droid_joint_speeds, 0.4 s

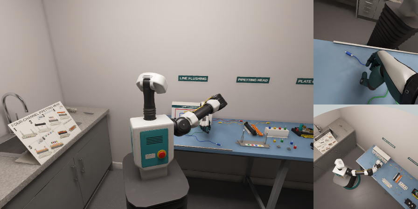R joints -34 114 66 -57 93 28, 309 -571 68, -8 -33 -94, -70 69 -18, 10, tips 18 29 106, 18 64 108, 6 44 74, -10 40 66, -21 39 59. Torso joints 275. Base. Camera -718 154 746, 91 -24 -34, -26 -97 0

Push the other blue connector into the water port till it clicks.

[-0.17, -0.17, -0.06, -0.18, 0.26, 0.07, 0.90, 0.000, 0.000, 0.000, 0.000, 0.000, 0.000, 0.000, 0.000, 0.000, 0.000, 0.000, 0.000, 0.000, 0.000, 0.000, 0.000, 0.000, 0.000, 0.000]
